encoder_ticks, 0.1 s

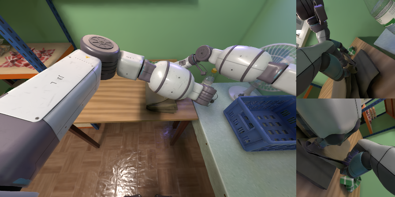R joints 102 50 -87 87 104 -41 -74, 845 -197 877, 47 1 -88, -2 100 0, 0, tips 25 44 155, 30 65 155, 11 61 155. L joints 112 -2 -112 95 26 -99 92, 716 -199 873, 40 38 -84, -92 14 -37, 0, tips 22 -44 154, 31 -64 155, 5 -59 153. Torso joints 438. Base. Head 0 52. Camera 211 0 1386, 62 0 -78, 0 -100 0
3212,2615,1062,3043,3228,1584,1201,0,25,44,155,30,65,155,11,61,155,3327,2029,777,3124,2344,917,3098,0,22,-44,154,31,-64,155,5,-59,153,438,0,0,2048,2048,2636

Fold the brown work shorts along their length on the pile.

3212,2617,1064,3042,3231,1582,1197,0,26,85,137,29,39,143,7,49,148,3327,2027,779,3122,2341,917,3088,0,26,-81,136,28,-37,142,7,-50,148,436,0,0,2048,2048,2636
